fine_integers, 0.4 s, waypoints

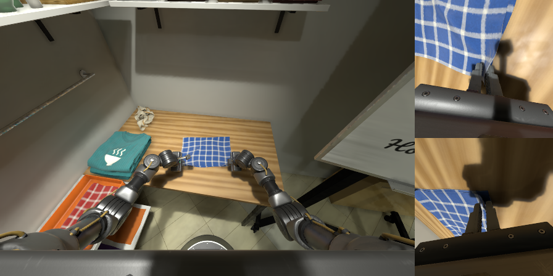R 594 -145 27, 41 21 -89, -91 0 -42, 10. L 594 159 27, 42 -21 -89, -91 0 -43, 10. Base. Head 0 49. Camera 128 0 808, 66 0 -75, 0 -100 0
59389,-14465,2711,-19380,18481,-2210,988,59437,15851,2742,-20050,20985,-6748,967,0,0,0,3,8517

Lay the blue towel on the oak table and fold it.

56466,-14438,2959,-19381,18480,-2200,2641,56509,15926,2993,-19998,21033,-6697,2634,3,0,0,-2,8520
